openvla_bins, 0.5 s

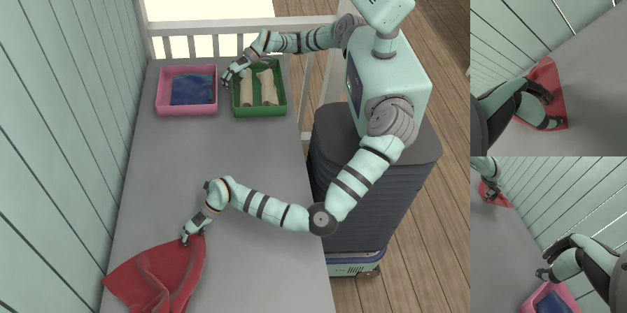R -15 -258 1365, -30 75 59, -80 14 -58, 21, tips 13 22 105, 18 56 105, 3 56 105. L -130 253 1167, -7 69 72, 77 -41 48, 33, tips 13 -16 105, 18 -62 105, 3 -62 105. Base. Camera 1067, -2 -65 -76

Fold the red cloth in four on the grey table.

128 128 128 128 128 128 68 128 128 128 128 128 128 128 128 128 144 113 142 135 130 116 113 128 127 128 128 128 128 128 128 128 128 128 128
